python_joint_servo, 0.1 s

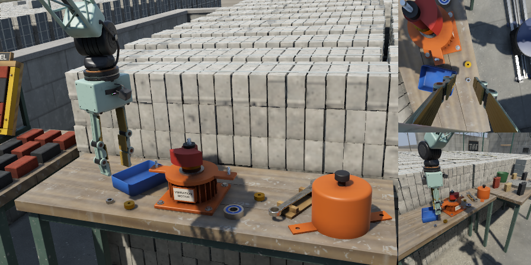R joints -8 52 80 0 48 -61, 942 134 926, 1 0 -100, -93 36 -1, 58. Torso joints 149. Camera -12 -505 1402, 87 35 -34, 35 -93 -7
arm.servo_j([-0.146, 0.904, 1.394, -0.001, 0.837, -1.056])
arm.gripper.move(0.058)
torso.move(0.149)

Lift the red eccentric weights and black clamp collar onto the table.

arm.servo_j([-0.101, 0.889, 1.351, -0.001, 0.904, -1.163])
arm.gripper.move(0.067)
